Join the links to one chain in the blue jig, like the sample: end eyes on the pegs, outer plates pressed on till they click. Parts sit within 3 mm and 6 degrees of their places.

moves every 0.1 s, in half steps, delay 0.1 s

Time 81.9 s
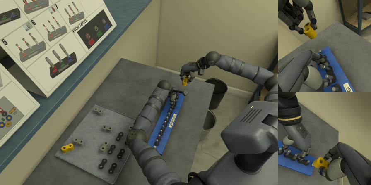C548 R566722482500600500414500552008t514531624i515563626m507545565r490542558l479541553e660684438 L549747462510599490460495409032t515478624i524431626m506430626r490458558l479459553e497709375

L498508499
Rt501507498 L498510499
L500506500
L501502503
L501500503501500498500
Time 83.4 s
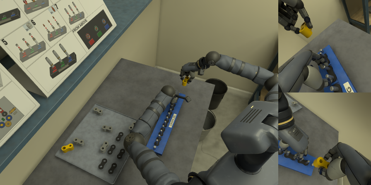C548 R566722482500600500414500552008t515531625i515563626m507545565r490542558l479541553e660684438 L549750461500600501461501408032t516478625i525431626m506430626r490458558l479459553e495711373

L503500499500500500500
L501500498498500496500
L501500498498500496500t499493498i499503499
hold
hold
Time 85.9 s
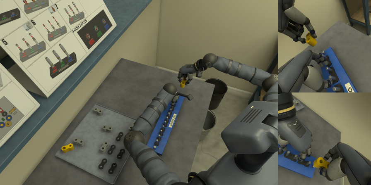C548 R563729483500600500412500547008t514531625i515563626m507545565r490542558l479541553e658686439 L549743461499600501461501408042t515481624i525425625m507424626r490458560l478459554e494709373

R479568504501490498500 L442414476t500501500r500502503e453456485
R490548501500496500500t502507498 L435426472498500499500r500501503l500500502e452464479
R498524499 L448444475
L466462483497500501500r500500502l500500502
L484482491r500500502
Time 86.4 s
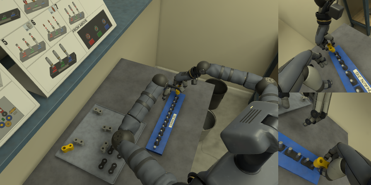C548 R559742483500600500409500541008t515531624i515563626m507545565r490542558l479541553e653692440 L535724455500600501461501408042t515482624i524425625m507425626r490460564l478459557e483699369

L495494497
Ll501501501
hold
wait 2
Ll500501501
R502498501
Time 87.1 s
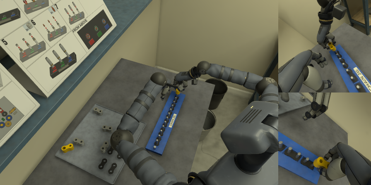C548 R559742483500600500409500541008t515531624i515563626m507545565r490542558l479541553e653692440 L534722454500600500461500408042t515482624i524425625m507425626r490460566l479460559e482698369

hold
hold
hold
R498498496500496500500
R498500496499494502500
R497504498
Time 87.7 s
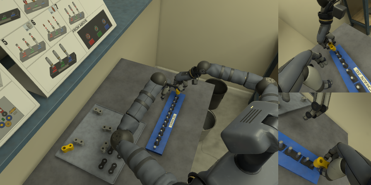C548 R559742483500600500408500540008t515531624i515563626m507545565r490542558l479541553e653692440 L534722454500600500461500408042t515482624i524425625m507425626r490460566l478461560e482698369

R498508499499498502500
R501508498
R501508498
R501506498
R500506500
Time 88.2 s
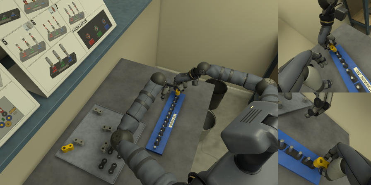C548 R559745483499600499408499538008t515531624i515563626m507545565r490542558l479541553e653694440 L534722454500600500461500408042t515482624i524425625m507425626r490460566l478461560e482698369

R500502500
hold
hold
R501504498
R500512500499500502500
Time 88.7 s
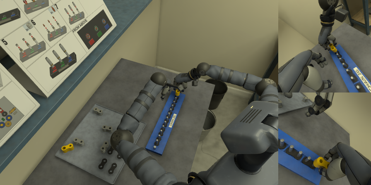C548 R559745483499600499408499538008t515531624i515563626m507545565r490542558l479541553e653694440 L534722454500600500461500408042t515482624i524425625m507425626r490460566l478461560e482698369

R500518500
R498518499 L500500500
R500516500
R501514498
R501514498
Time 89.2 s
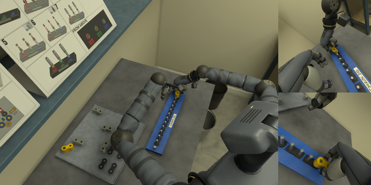C548 R559750483498600498408499538008t515531624i515563626m507545565r490542558l479541553e653696440 L534722454500600500461500408042t515482624i524425625m507425626r490460566l478461560e482698369

R500512500
R500508500e500496500
R498504499
hold
hold
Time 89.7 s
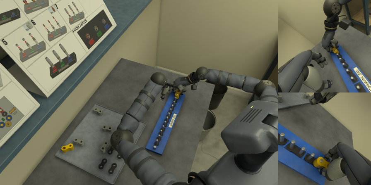C548 R559753483498600498408499538008t515531624i515563626m507545565r490542558l479541553e653696440 L534722454500600500461500408042t515482624i524425625m507425626r490460566l478461560e482698369

R501498498
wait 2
Lt500503501i499495501m499504498
Lt500512502i497485502m498518487
Lt500522500i495477500m499530468
Lt500525498i494477497m500524459
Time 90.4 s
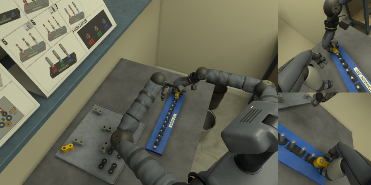C548 R559753483498600498408499538008t515531624i515563626m507545565r490542558l479541553e653697440 L534722454500600500461500408047t515487626i523418627m505432621r490460566l478461560e482698369

Rt499507498 Lt500518497i494486496m501511466
Lm501502486
Lm501501494
Lm500500497
R500500500t501505499i501495499 Lt500496501i500503500
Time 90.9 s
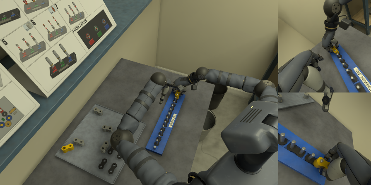C548 R559753483498600498408499538008t514531624i515563626m507545565r490542558l479541553e653697440 L534722454500600500461500408070t515512623i515399625m506457577r490460566l478461560e482698369

Rt500502500i500498500 Lt500488501i500511500
Rt500499500i500501500 Lt500486501
Rt500498500i500502500 Lt500487500i500506499
Rt500497500i500503500 Lt500488500i500509499
Rt500496500i500504500 Lt500487500i500512500
